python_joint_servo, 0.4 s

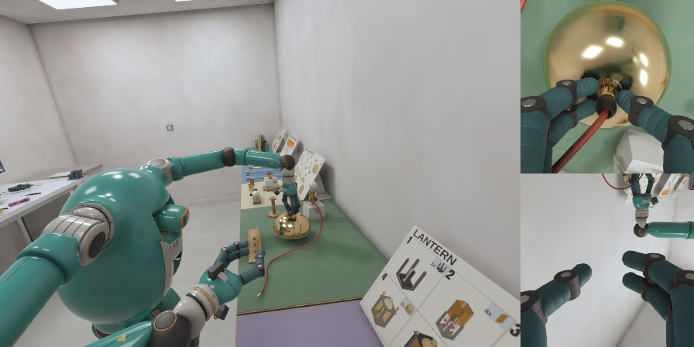R joints -9 80 11 122 -8 28 -4, 421 -264 298, 57 82 -1, -82 57 1, 28, tips 0 -23 146, 12 22 147, -12 22 147. L joints 91 51 -76 66 -87 85 150, 592 241 135, 1 0 -100, -44 90 -1, 17, tips 0 17 145, 12 -16 147, -12 -17 146. Torso joints 474. Base. Camera 453 -738 643, 1 95 -30, 99 -5 -10
right.servo_j([-0.156, 1.400, 0.197, 2.121, -0.140, 0.496, -0.061])
right.gripper.move(0.028)
right.move_thumb(0.000, -0.023, 0.146)
right.move_index(0.012, 0.022, 0.147)
right.move_middle(-0.012, 0.022, 0.147)
left.servo_j([1.587, 0.892, -1.319, 1.151, -1.518, 1.488, 2.612])
left.gripper.move(0.017)
left.move_thumb(0.000, 0.017, 0.145)
left.move_index(0.012, -0.016, 0.147)
left.move_middle(-0.012, -0.017, 0.146)
torso.move(0.474)
base.move(0.000, 0.000, 0.000)

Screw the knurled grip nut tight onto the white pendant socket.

right.servo_j([-0.156, 1.400, 0.196, 2.121, -0.140, 0.496, -0.061])
left.servo_j([1.588, 0.889, -1.320, 1.146, -1.518, 1.492, 2.706])
left.gripper.move(0.009)
left.move_thumb(0.000, 0.016, 0.146)
left.move_index(0.012, -0.009, 0.147)
left.move_middle(-0.012, -0.012, 0.147)
